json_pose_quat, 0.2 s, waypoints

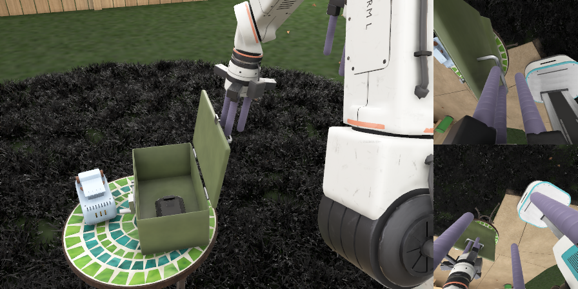R 509 -42 938, 0 0 -100, -30 -95 0, 116. L 554 219 790, 2 17 -98, -14 -98 -17, 33. Camera -131 514 1254, 77 -29 -57, -35 -94 1
{"right": {"position": [0.509, -0.042, 0.938], "rotation": [0.001, -0.988, 0.154, 0.000], "gripper": 0.116}, "left": {"position": [0.554, 0.219, 0.790], "rotation": [0.087, -0.994, 0.070, -0.004], "gripper": 0.033}}

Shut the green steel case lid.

{"right": {"position": [0.508, -0.042, 0.938]}, "left": {"position": [0.554, 0.223, 0.775], "gripper": 0.021}}
